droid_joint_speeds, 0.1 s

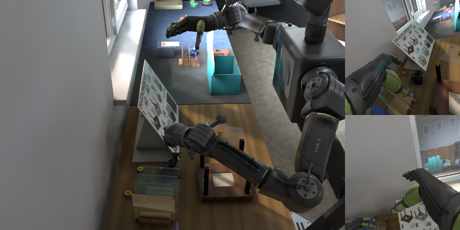R joints 94 59 -67 140 -141 67 -56, 455 -92 1277, 50 72 -48, 86 -36 35, 96, tips 15 -12 123, 21 106 124, 4 106 125, -13 107 122, -28 104 102. L joints 35 55 -28 106 95 -60 -17, 471 185 1012, 0 -39 -92, -64 71 -30, 93, tips 15 9 124, 23 -97 127, 6 -102 126, -10 -40 66, -21 -39 60. Torso joints 463. Camera 480 1144 1754, 1 -84 -54, -100 0 -2

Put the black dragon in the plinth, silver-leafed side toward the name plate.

[0.00, 0.00, 0.00, 0.00, 0.00, 0.00, 0.00, 0.00, 0.000, 0.000, 0.000, 0.000, 0.000, 0.000, 0.000, 0.000, 0.000, 0.000, 0.000, 0.000, 0.000, 0.000, 0.000, 0.41, -0.52, -0.42, -0.42, -0.27, -0.35, -0.47, 0.02, 0.000, 0.000, 0.000, 0.000, 0.000, 0.000, 0.000, 0.000, 0.000, 0.000, 0.000, 0.000, 0.000, 0.000, 0.000, 0.000]
